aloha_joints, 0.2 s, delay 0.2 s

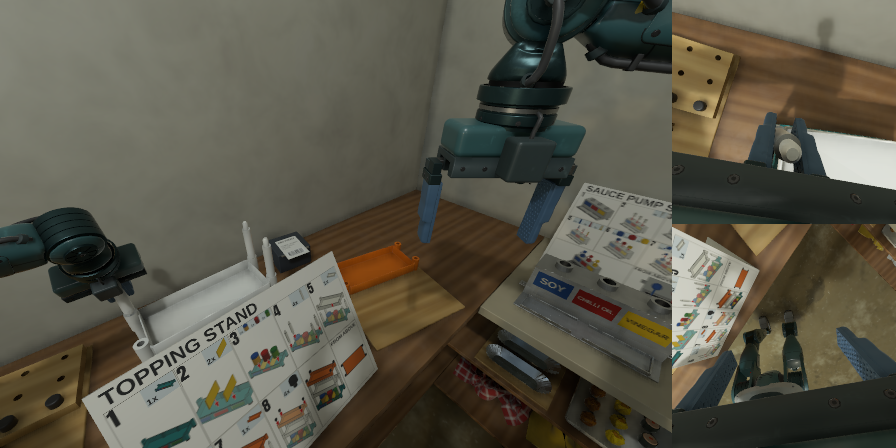R joints 132 41 -102 105 -55 98 -117, 383 -163 1264, 0 0 -100, 0 -100 0, 110. L joints 104 72 -111 108 63 -76 81, 493 426 1050, 37 31 -88, 64 -77 0, 18. Torso joints 479. Base. Camera 119 0 1430, 86 1 -51, 1 -100 0
[1.822, 1.250, -1.940, 1.889, 1.102, -1.324, 1.420, 0.17, 2.310, 0.718, -1.773, 1.830, -0.963, 1.718, -2.042, 1.00, 0.479, 0.000, 0.000, 0.000]

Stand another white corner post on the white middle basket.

[1.809, 1.249, -1.943, 1.887, 1.092, -1.312, 1.428, 0.30, 2.310, 0.718, -1.773, 1.830, -0.964, 1.718, -2.042, 1.00, 0.479, 0.000, 0.000, 0.000]
